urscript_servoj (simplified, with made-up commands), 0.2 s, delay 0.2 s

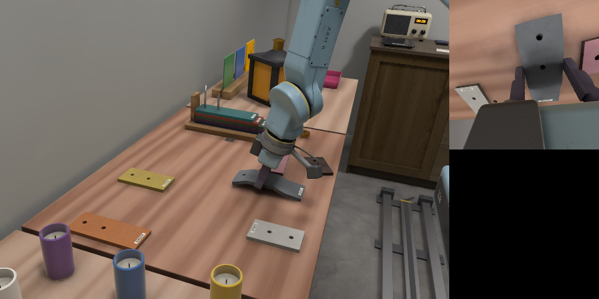R joints 14 49 8 124 28 -11 -32, 516 -49 29, 27 0 -96, 0 -100 0, 56. Torso joints 541. Base. Camera 359 673 459, 28 -85 -44, -94 -34 5
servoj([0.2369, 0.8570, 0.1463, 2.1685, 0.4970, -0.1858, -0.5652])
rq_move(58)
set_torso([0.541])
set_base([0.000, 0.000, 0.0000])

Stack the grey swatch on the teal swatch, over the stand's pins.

servoj([0.1400, 0.6422, -0.0011, 2.1604, 0.4411, 0.0964, -0.6252])
rq_move(72)
set_base([0.000, 0.000, 0.0001])
